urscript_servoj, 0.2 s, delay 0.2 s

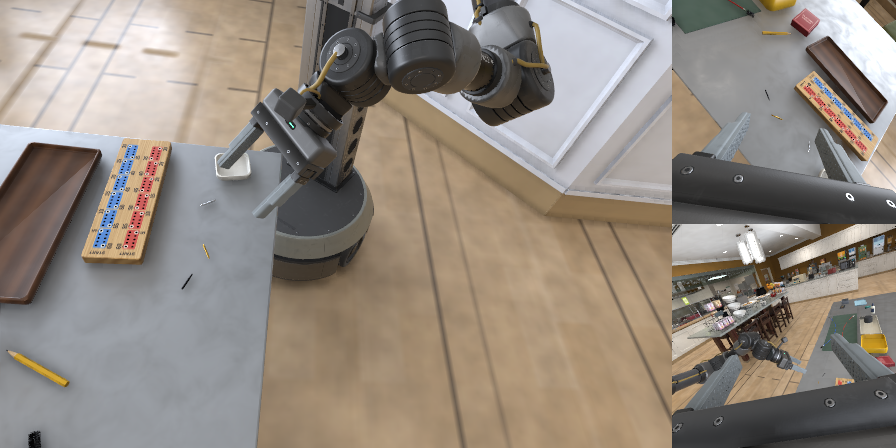R joints 78 43 -42 138 -48 -20 -61, 473 -55 465, 48 87 -7, 87 -49 -7, 110. L joints 50 43 -34 99 -71 -31 -82, 649 279 130, 62 -33 -72, -33 -93 15, 81. Torso joints 773. Camera 961 545 573, -59 -23 -78, -53 83 15
servoj([1.3664, 0.7492, -0.7390, 2.4060, -0.8365, -0.3493, -1.0678]) # right
rq_move(0) # right
servoj([0.8667, 0.7477, -0.5856, 1.7336, -1.2353, -0.5395, -1.4240]) # left
rq_move(67) # left
set_torso([0.773])

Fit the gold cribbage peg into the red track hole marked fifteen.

servoj([1.3682, 0.7477, -0.7397, 2.4070, -0.8377, -0.3497, -1.0658]) # right
servoj([1.0516, 0.6030, -0.8828, 1.5459, -1.2726, -0.7269, -1.2743]) # left
